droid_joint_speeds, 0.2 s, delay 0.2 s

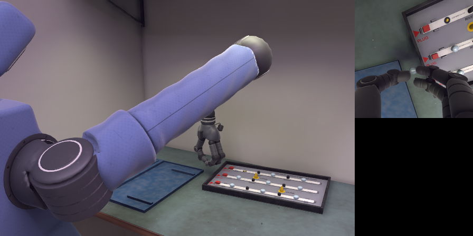R joints 115 26 -124 85 -69 24 -97, 885 -203 60, 0 0 -100, -45 -89 0, 8, tips 0 -18 159, 15 13 161, -15 10 159. Torso joints 539. Base. Camera -411 -719 635, 86 44 -26, 44 -90 -3

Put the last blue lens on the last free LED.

[-0.05, 0.03, -0.01, -0.26, -0.06, 0.08, 0.40, 0.98, 0.000, 0.000, 0.000, 0.000, 0.000, 0.000, 0.000, 0.000, 0.000, 0.000, 0.000, 0.000, 0.00]
